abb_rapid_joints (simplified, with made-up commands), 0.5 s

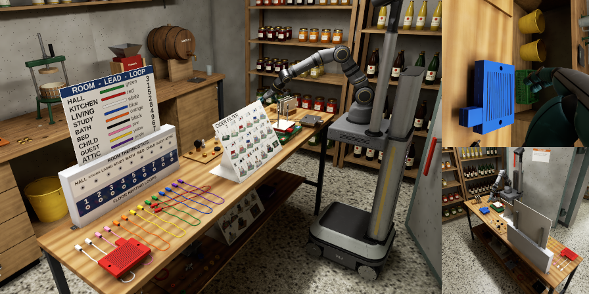R joints -21 27 11 92 -38 33 9, 542 213 165, 15 -41 -90, 78 60 -14, 81, tips 13 -25 94, 18 104 95, 3 104 95. Torso joints 594. Base. Camera -411 1893 823, 56 -70 -44, -79 -61 -4
MoveAbsJ [-21.3,26.9,10.6,92.0,-38.3,33.4,9.2], v10, fine, tool0;
g_MoveTo 80.6;
Set_thumb [13.0,-25.3,94.4];
Set_index [18.0,103.8,94.7];
Set_middle [3.4,104.4,95.4];
Set_torso [593.7];
Set_base [0.0,0.0,0.0];

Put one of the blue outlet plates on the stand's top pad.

MoveAbsJ [-22.1,53.7,3.4,59.9,-29.1,34.1,35.9], v300, fine, tool0;
Set_thumb [13.2,-25.5,94.3];
Set_base [0.0,-0.2,0.0];
